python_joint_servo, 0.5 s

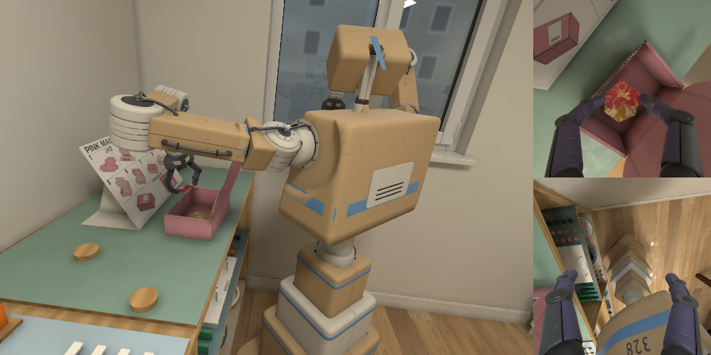R joints 151 29 -111 118 -72 52 -43, 292 -205 298, -3 3 -100, -76 -65 0, 126, tips 0 -75 146, 0 74 147. L joints 123 73 -112 119 -74 11 -129, 372 375 143, 25 -23 -94, 4 -97 25, 48, tips 0 33 146, 0 -32 146. Torso joints 481. Base. Camera -445 662 530, 74 -57 -37, -58 -81 8
right.servo_j([2.643, 0.506, -1.942, 2.059, -1.262, 0.900, -0.746])
right.gripper.move(0.126)
right.move_thumb(0.000, -0.075, 0.146)
right.move_index(0.000, 0.074, 0.147)
left.servo_j([2.153, 1.282, -1.951, 2.077, -1.284, 0.190, -2.246])
left.gripper.move(0.048)
left.move_thumb(0.000, 0.033, 0.146)
left.move_index(0.000, -0.032, 0.146)
torso.move(0.481)
base.move(0.000, 0.000, 0.000)

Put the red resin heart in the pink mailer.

right.servo_j([2.642, 0.506, -1.940, 2.061, -1.261, 0.899, -0.742])
left.servo_j([2.070, 0.999, -1.971, 2.227, -1.156, -0.029, -2.409])
left.gripper.move(0.034)
left.move_thumb(0.000, 0.022, 0.143)
left.move_index(0.000, -0.016, 0.143)
